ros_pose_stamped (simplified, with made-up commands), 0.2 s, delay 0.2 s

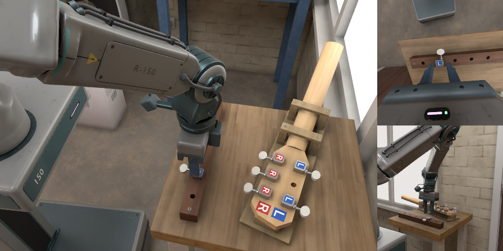R 496 -10 77, -1 0 -100, 10 99 0, 34. Camera 541 -380 588, -11 67 -73, 99 13 -3
pose: {position: {x: 0.4959, y: -0.0103, z: 0.0765}, orientation: {x: -0.052, y: -0.999, z: -0.002, w: 0.005}}
gripper: {position: 0.0336}

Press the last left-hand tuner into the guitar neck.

pose: {position: {x: 0.4967, y: -0.0115, z: 0.0499}, orientation: {x: -0.052, y: -0.999, z: -0.002, w: 0.005}}
